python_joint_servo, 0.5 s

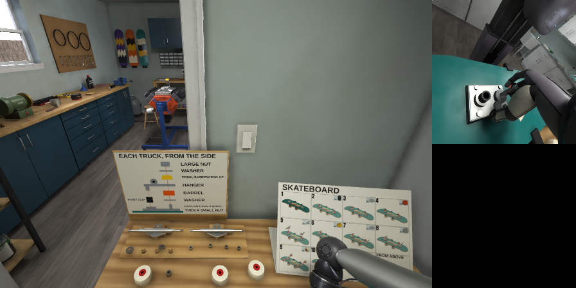R joints 98 65 61 99 -52 -88 -107, 350 -231 76, -16 -6 -99, -70 71 7, 24, tips 14 14 91, 13 65 92, 6 37 58, -9 34 53. Torso joints 790. Base. Head 0 25. Camera 143 -2 675, 90 0 -43, 0 -100 0
arm.servo_j([1.716, 1.142, 1.064, 1.731, -0.903, -1.530, -1.873])
arm.gripper.move(0.024)
arm.move_thumb(0.014, 0.014, 0.091)
arm.move_index(0.013, 0.065, 0.092)
arm.move_middle(0.006, 0.037, 0.058)
arm.move_ring(-0.009, 0.034, 0.053)
torso.move(0.790)
base.move(0.000, 0.000, 0.000)
head.move(-0.001, 0.442)

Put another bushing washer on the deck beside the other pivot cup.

arm.servo_j([1.815, 1.194, 1.155, 1.786, -0.855, -1.671, -1.767])
arm.move_index(0.014, 0.064, 0.091)
arm.move_middle(0.005, 0.037, 0.068)
arm.move_ring(-0.009, 0.034, 0.055)
torso.move(0.789)
